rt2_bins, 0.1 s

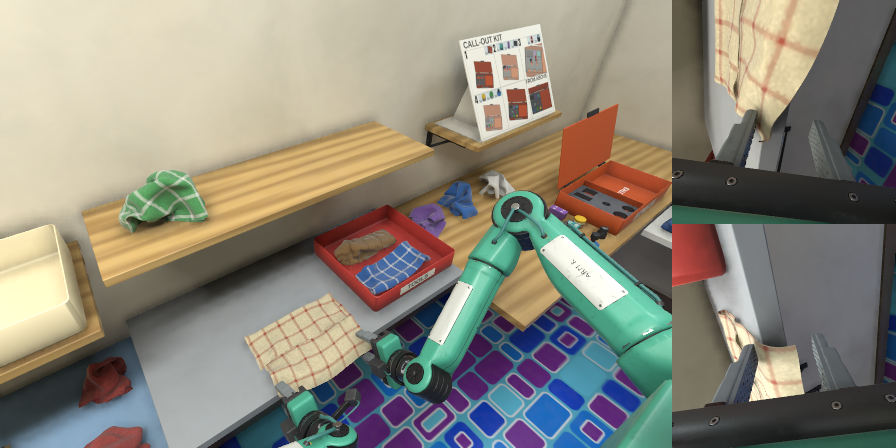R 575 -80 825, 87 1 -49, -49 0 -87, 53. L 572 139 825, 87 1 -50, -50 0 -87, 51. Base. Camera 183 281 1605, 64 -46 -61, -58 -81 -1

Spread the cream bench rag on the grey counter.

0 130 128 128 128 128 128 132 130 128 128 128 128 128 138 128 128 128
